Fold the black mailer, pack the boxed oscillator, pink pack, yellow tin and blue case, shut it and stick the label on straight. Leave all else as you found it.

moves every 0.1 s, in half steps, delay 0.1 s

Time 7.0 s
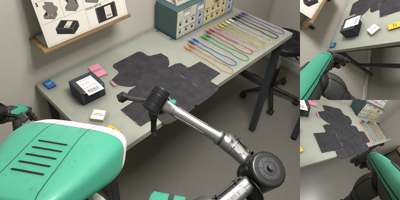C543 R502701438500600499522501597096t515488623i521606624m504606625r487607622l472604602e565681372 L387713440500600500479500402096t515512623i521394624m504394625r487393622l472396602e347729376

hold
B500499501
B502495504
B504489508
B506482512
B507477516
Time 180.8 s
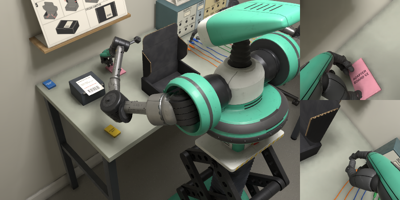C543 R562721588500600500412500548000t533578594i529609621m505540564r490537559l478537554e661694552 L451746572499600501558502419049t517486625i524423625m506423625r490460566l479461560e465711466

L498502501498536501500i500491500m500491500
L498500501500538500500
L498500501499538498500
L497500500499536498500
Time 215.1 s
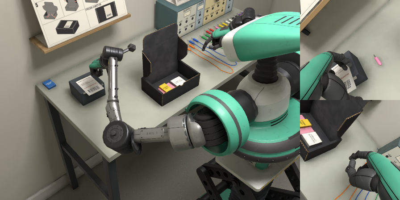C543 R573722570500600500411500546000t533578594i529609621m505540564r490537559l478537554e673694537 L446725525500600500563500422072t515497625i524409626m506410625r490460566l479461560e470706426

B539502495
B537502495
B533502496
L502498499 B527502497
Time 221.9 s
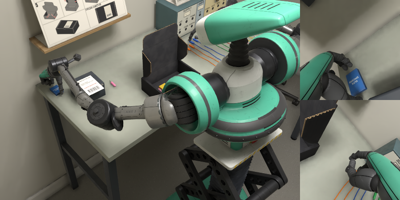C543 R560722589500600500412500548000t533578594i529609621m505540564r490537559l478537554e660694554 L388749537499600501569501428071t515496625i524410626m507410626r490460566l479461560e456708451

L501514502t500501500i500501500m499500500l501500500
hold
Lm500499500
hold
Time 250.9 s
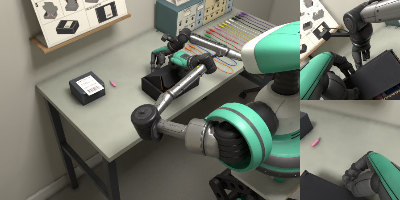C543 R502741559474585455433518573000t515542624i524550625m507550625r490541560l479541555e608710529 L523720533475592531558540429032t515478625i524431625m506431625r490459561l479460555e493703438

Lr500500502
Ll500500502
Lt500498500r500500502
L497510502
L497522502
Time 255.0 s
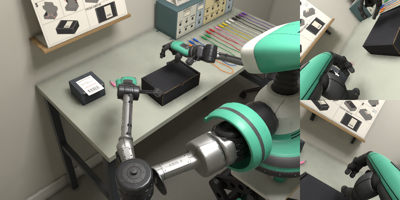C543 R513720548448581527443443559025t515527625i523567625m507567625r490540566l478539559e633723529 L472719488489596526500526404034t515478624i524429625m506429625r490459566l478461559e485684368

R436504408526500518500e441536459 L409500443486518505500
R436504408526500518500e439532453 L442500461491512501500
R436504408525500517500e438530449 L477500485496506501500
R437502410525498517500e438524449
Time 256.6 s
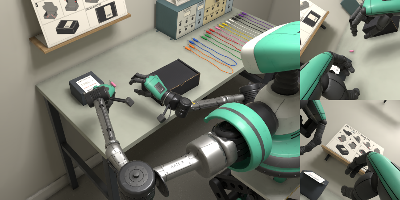C543 R480721506428545553464411527025t515527625i523567625m507567625r490540566l478539559e603734505 L455719476489598519487517402036t515479624i524428625m506428625r490459566l478461559e486683366

hold
hold
hold
B500502499
B500509495
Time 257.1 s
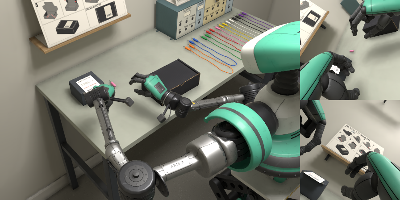C543 R480721506428545553464411527025t515527625i523567625m507567625r490540566l478539559e603734505 L455719476489598519487517402036t515479624i524428625m506428625r490459566l478461559e486683367

B501518489
B502528483
B503537478
B504546474
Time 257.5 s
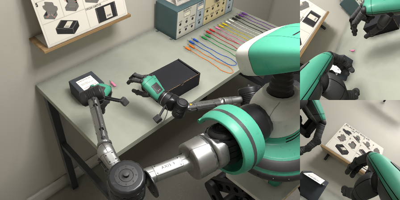C543 R477721505430545555465411528025t515527625i523567625m507567625r490540566l478539559e600734501 L450719477489598519484517403036t515479624i524428625m506428625r490459566l478461559e479683366

B505552470
B505556467
B505558465
B505559465
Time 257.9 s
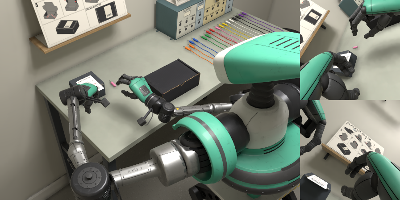C543 R466721504435545561467411531025t515527625i523567625m507567625r490540566l478539559e589734490 L437719478491598520476517405036t515479624i524428625m506428625r490459566l478461559e458683365

B506558466
B505555467
B505551470
B504544474
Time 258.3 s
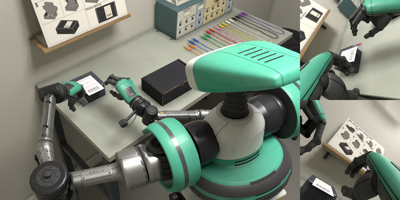C543 R454721504441545567470411534025t515527625i523567625m507567625r490540566l478539559e576734479 L423719481493598521467517407036t515479624i524428625m506428625r490459566l478461559e433683367

B503536479
B501527484
B501518490
hold
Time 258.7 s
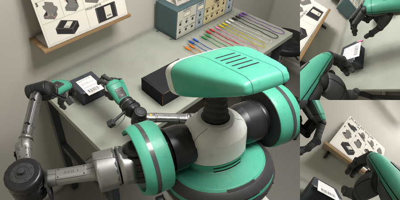C543 R448721505445545570472411536025t515527625i523567625m507567625r490540566l478539559e566734472 L415719483494598521462517409036t515479624i524428625m506428625r490459566l478461559e417683369

hold
hold
hold
hold
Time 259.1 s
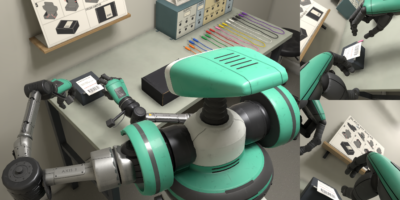C543 R448721505445545570472411536025t515527625i523567625m507567625r490540566l478539559e565734471 L415719484494598521461517409036t515479624i524428625m506428625r490459566l478461559e415683370

R497504500
R493524507
R487548517
R482562520
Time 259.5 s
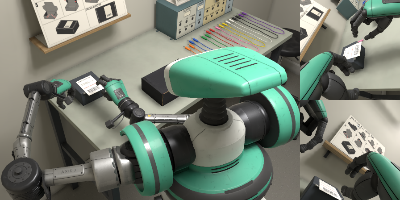C543 R447724506446545571472411536025t515527625i523567625m507567625r490540566l478539559e565734471 L414719484494598521461517409036t515479624i524428625m506428625r490459566l478461559e415683370

R480562520
R478550524
R474534529e474478509
R475516530e474466522
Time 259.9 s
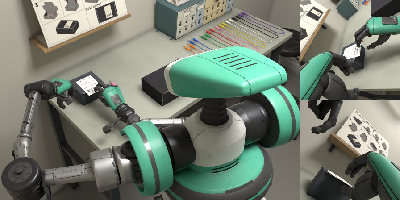C543 R442735511446545571472411536025t515527625i523567625m507567625r490540566l478539559e562734468 L414719484494598521461517409036t515479624i524428625m506428625r490459566l478461559e415683370

R477504529e475464523
R480502527e477470516
R482500523e481474511
R491498514
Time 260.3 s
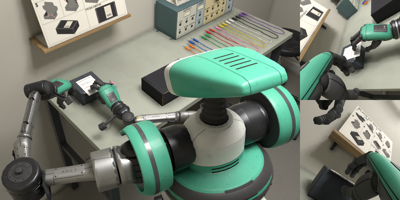C543 R438737517446545571473411536025t515527625i523567625m507567625r490540566l478539559e556728472 L415719484494598521461517409036t515479624i524428625m506428625r490459566l478461559e415683370

hold
hold
R500500500t500504500i500497500m500497500
Rt500506500i500495500m500495500
Rt500506500
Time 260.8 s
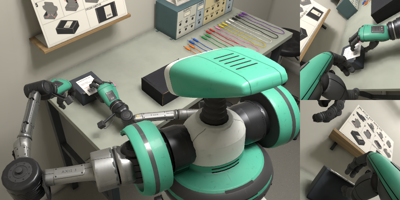C543 R437737518446545571473411536024t515527625i523567625m507566625r490540566l478539559e555726473 L415719484494598521461517409036t515479624i524428625m506428625r490459566l478461559e415683370

Rt500506500i500495500m500495500
Rt500505500i500495500m500495500
Rt500505500i500495500m500495500
Rt500505500i500495500m500495500
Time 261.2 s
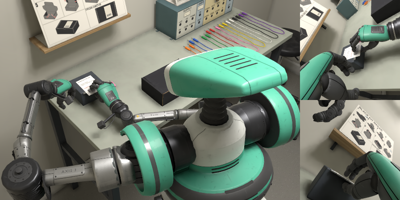C543 R437737518446545571473411536011t515534625i523560626m507560625r490540566l478539559e554726473 L415719484494598521461517409036t515479624i524428625m506428625r490459566l478461559e415683370

Rt500505500i500494500m500495500
Rt500506500i500494500m500495500
Rt500503499i500498499m499498499
Rt500507497i499497498m499497498r500500498l501500498
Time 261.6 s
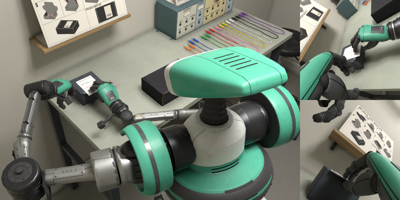C543 R437737518446545571473411536002t515539625i524556626m507556626r490540566l478539559e554726473 L415719484494598521461517409036t515479624i524428625m506428625r490459566l478461559e415683370

Rr500500497
Ri499496498m500496498l501500497
Rt500504499r500500497
Rr500500497l500500498
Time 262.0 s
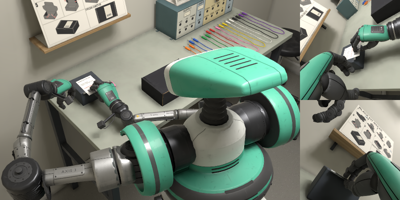C543 R437737518446545571473411536000t515542624i524556625m506556626r490540564l479539557e554726473 L415719484494598521461517409036t515479624i524428625m506428625r490459566l478461559e415683370

Rl500500498
Rr500500497l500501498
hold
R504498495
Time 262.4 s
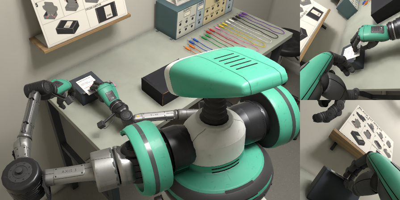C543 R437737518446545571473411536000t515542624i524556625m507556625r491540561l479539555e554726473 L415719484494598521461517409036t515479624i524428625m506428625r490459566l478461559e415683370

R512494486501500502500r499501498l500501498e513500508
R518482477505500504500e519500513
R522458469510498507500e521500515
R522440472514500509500t500505498i499496499m499496498r500501499e519498513
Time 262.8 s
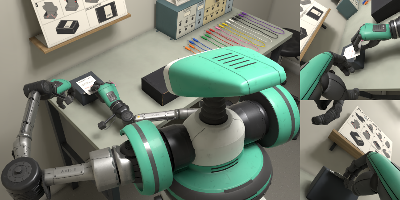C543 R438735516445544571474410535000t515542624i524555625m507555625r490541558l479541553e556726474 L414719484494598521461517409036t515479624i524428625m506428625r490459566l478461559e415683370

R518432480515500511500e515494514
R528436487514500512500e526496518
R548444498513500511500e545498524
R571460510510500507500e567502531 L520498510500502503500
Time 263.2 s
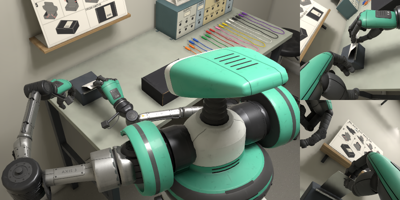C543 R443722512442533575480405526000t515541624i523553625m506554624r490542557l478541552e561725477 L415719483494598521461517409036t515479624i524428625m506428625r490459566l478461559e415683370

R590480521e586502529 L554498530501504504500
R600498532e596502527 L581500547499508506500
R602502535e600496522 L588500553500508507500
R599506534e602494518 L588502553500508507500
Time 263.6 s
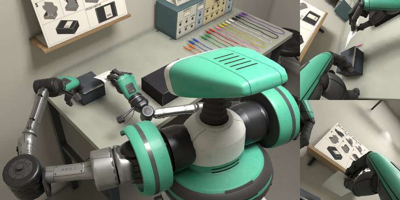C543 R459717515441527576483404521000t515541624i523553625m506554624r490542557l478541552e577725483 L423719489493597521458516411036t515479624i524428625m506428625r490459566l478461559e414684375

R598502533e601488510 L586500551500508507500
R600504532e601482506 L586500551500510507500
R601502533498498501500 L586500551500508507500
R601504533 L586502551500508507500
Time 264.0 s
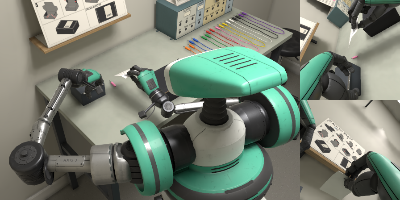C543 R479717521441527576483404521000t515541624i523553625m506554624r490542557l478541552e597723486 L440719499489597521452514413036t515479624i524428625m506428625r490459566l478461559e414687388

R599502534 L586500551500508507500
R598502533e591462486 L586500551500508507500
R598502533t500506498i500498499m500498499r500501500e589456483 L586500551500508507500
R600500532e585454478 L586500551500508507500
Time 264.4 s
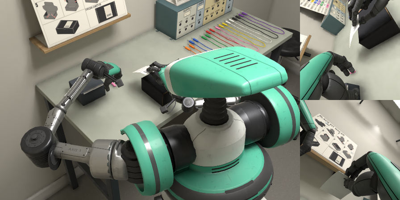C543 R500718528440528575483404522000t515541624i523553625m506554624r490542557l478541552e617717484 L458720510485597521447511416036t515479624i524428625m506428625r490459566l478461559e417689404

R600504532e580454471 L586502551500508507500e536496580
R600502532 L586500551500508507500e542494578
R598502533500498500500 L586500551500510507500e548496576
R578502525 L586500551500510507500e552496576
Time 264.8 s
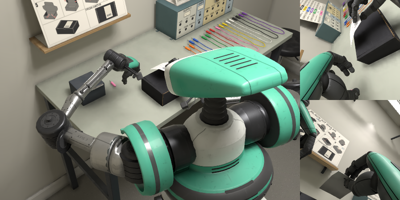C543 R520718535440528575483404522000t515542624i524553625m506554624r490542558l478541552e633707478 L475720521482596522442507419036t515479624i524428625m506428625r490459566l478461559e425689421

R541502512 L585500552500508507500e557492572
R510500503 L567500541501506504500
L534498520
L507500503
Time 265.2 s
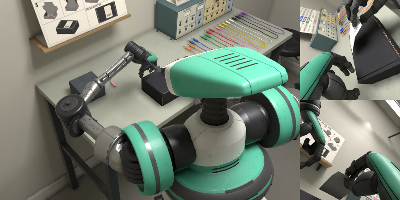C543 R530718538439528575483404522000t515542624i524553625m506554624r490542558l478541552e640702474 L492720531479595522437504422036t515479624i524428625m506428625r490459566l478461559e436688436

hold
hold
hold
hold
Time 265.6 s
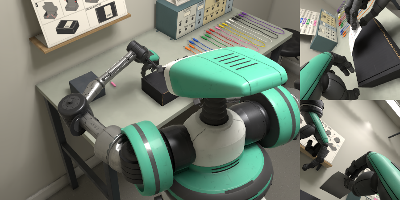C543 R530718538440528575483404522000t515542624i524553625m506554624r490542558l478541552e640702474 L493720531479595523437504422036t515479624i524428625m506428625r490459566l478461559e436688436

R501500502 L501500502
hold
hold
hold
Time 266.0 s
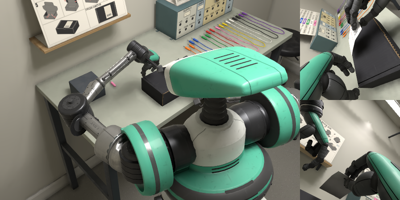C543 R530718538440528575483404522000t515542624i524553625m506554624r490542558l478541552e640702475 L493720532479595523437505423036t515479624i524428625m506428625r490459566l478461559e437688436

R499516506 L523502525501500502500
R497532510502502499500 L547506548
R497540510 L563510560
R499536506 L562510561
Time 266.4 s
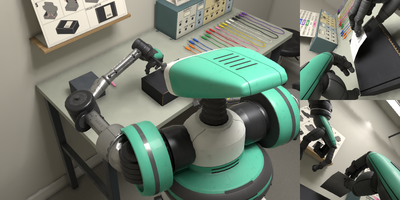C543 R530723539440528575483404521000t515542624i524553625m506554624r490542558l478541552e639704475 L499721537479595523437504422036t515479624i524428625m506428625r490459566l478461559e441688440

R502532499 L562508561
R501528494 L561506560
R499518496t499506498m500498500 L556512553
L548522546e570498526
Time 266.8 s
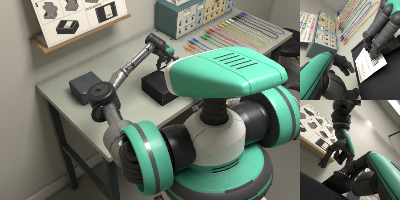C543 R530729539440527575483404521000t515542624i524553625m506554624r490542558l478541552e637707475 L511724549479595522437504422036t515479624i524428625m506428625r490459566l478461559e457688450

L531534529e545504514
L512538513
L501536502
L499526498
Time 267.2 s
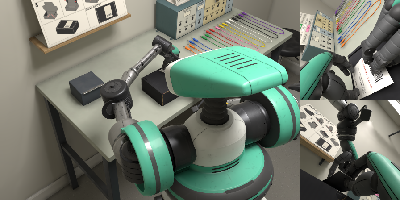C543 R530730539440528575483404521000t514542624i524553625m506554625r490542558l478541552e637707475 L516731555479595522437504422036t515479624i524428625m506428625r490459566l478461559e467689454

L500516497
R502498499
hold
Li501499501
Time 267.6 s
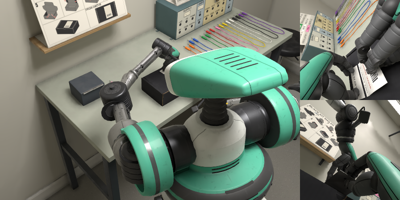C543 R530729539440528575483404521000t514541624i524553625m506554625r490542558l478541552e637707475 L516732554479595523437505423036t515479624i523429625m506428625r490459566l478461559e467690453

hold
Rt500503499i500499500m500499499 Li501498501
Rt501500500i500499500m500499500 Lt501500501
R500496500t500499500i500501500m500501500
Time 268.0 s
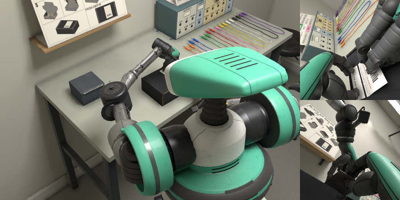C543 R530729539440528575483404521000t514541624i524554625m506554625r490542558l478541552e637707475 L516732554479595524437505423036t515479624i523429625m506428625r490459566l478461559e467690453

R501496502t500498500i500502500m500502500
R501496502t500498500i500503500m500503500 L498512501i501497500
R501496502t500498500i500504500m500504500
Rt500494499i500506500m500506500r500499502l500499502 Li502497500
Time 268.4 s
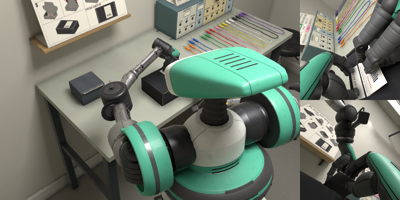C543 R530729539440527575483404521004t514537625i524556625m506556625r490542558l478541552e637707475 L516732554479595523437505422035t515478625i523428625m506428625r490459566l478461559e467690453

Rt501493499r500498504l500499504
Rt501494499r500498504l500499503
Rt501496500r500498504 Lt502501500i501498501
Rt501498500i500501501r500499503l500500502
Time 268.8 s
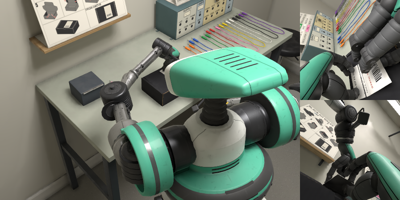C543 R530728539440527576483404521016t514530624i524561625m506562625r490540561l478540555e637707475 L516732554479595523437505422036t515478625i524428625m506428625r490459566l478461559e467690454

Rr500500502
R502500499t502500500r500500502
R509500491t502501501r500500502l501500502
R518500480t502503501r500500502
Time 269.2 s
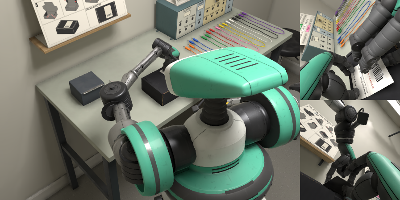C543 R530728539440527576483404521019t515528624i524562626m506562625r490540564l478540557e637707475 L516732554479595523437505423036t515479625i524428625m506428625r490459566l478461559e467690453

R525500467t501505500 Li500497501
R533500457t500506499l500500501 Lt501500500
R540504446498498501500t500508498l500499501
R543512444
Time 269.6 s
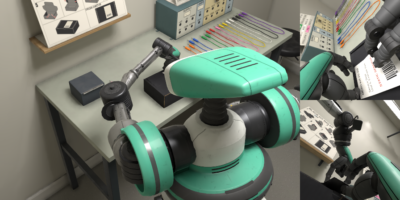C543 R535728532440527576483404521018t516529625i524562626m506562625r490540566l479540559e641705472 L517732554479595523437505423037t517479624i524426626m506428625r490459566l478461559e467690454

R531532460t500504499 Lt499500500i500499500
R513550481t499502499
R500560497 Li500500499
R495558506t499500500 L496512501t499501500
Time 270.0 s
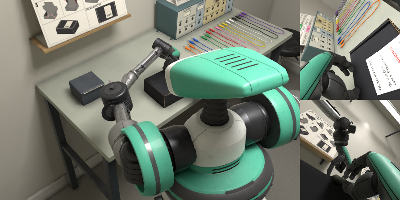C543 R541735525440528575483404522012t515535624i524562626m506562625r490540566l479539560e645703468 L517732554479595523437505423037t516478624i524426626m506428625r490459566l478461559e467690453

R489544513t500498501 L505512489i500501500
R486528518t500497501e481514514 L515512477t499501500
R487522517i499494499m500494499 L524512468i501502500
Ri499491498m500491498 L527514468i501502500
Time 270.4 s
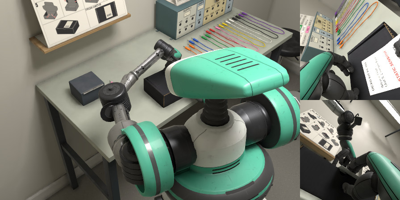C543 R539741527439526575484403520021t515534624i525570627m506570627r490540566l479539560e641708470 L519732551479595524437505422037t514479624i523426625m506428625r490459566l478461559e466691453

Rt500498501i499488497m500488497 L528512467
Rt500497501i498487496m499487496 L530512466
Ri498488497m499490497 L530512466t502501501i502501501
Rt501503499m499491496r500501499l500501499 L536512461t504501501
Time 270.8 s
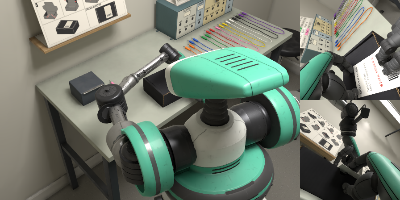C543 R539741527440526575484403521021t515533624i525569627m507569627r490540566l479539560e641708471 L524732545479595524438506422036t513478624i522427625m506428625r490459566l478461559e463691452

Rt501505498r500500497l501500497 L529514464e493500497
L527514468e494498499
Rr500500497l501500497 L518514480
Rr500500497l500500497 L507510493i501500500
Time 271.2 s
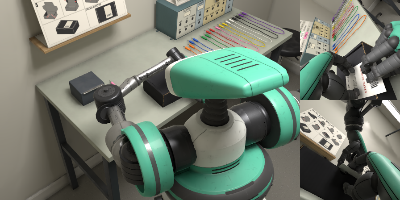C543 R539741527440526575484404521021t515534623i525570627m506570627r490540563l479539557e641708471 L530732538479595524437506422036t514479625i524429626m506428625r490459566l478461559e461691451

L502492499t502500500i501499500
R499512506r500500497l500500498 L498468497
R510502497 L484450485500496497500
R523488491496500495500 L465448466500490493500t499500500i499500500
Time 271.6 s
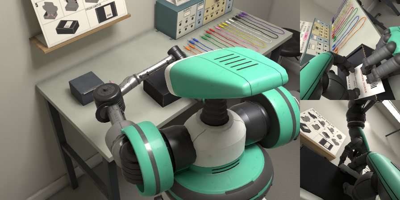C543 R539741527440526575484404521021t515535623i525570627m506570627r490540560l479539554e641708471 L530728536479595523437505422036t516479625i525428626m506428625r490459566l478461559e461690452

R544474505493504493500r500501498l500501499 L445462441500482490500
R560462528489510491500t500501500 L432470423501478487500e411498449
R566454546487512492500m500498500l500501499 L425478414502476486500e407502437
R564452550486512491500r499501499l500501499 L422478413501476484500e411504429
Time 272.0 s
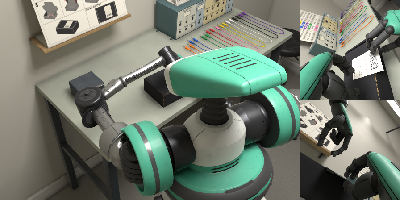C543 R548736530444534576480406527007t516538622i523558624m506561624r490541558l479540553e647700467 L519721524483596523448511415036t515479625i524428626m506428625r490459566l478461559e448689445

R563452553486512491500t499494502i501504501m500501501r500500508l500499507 L422480413501476484500e415508421
R564454555485514489500m500501501r500499506l500499505 L427482420501478484500e428506421
R564454555486514491500 L452488448500484490500
R561458550487512489500r500500502l500500502 L479496478
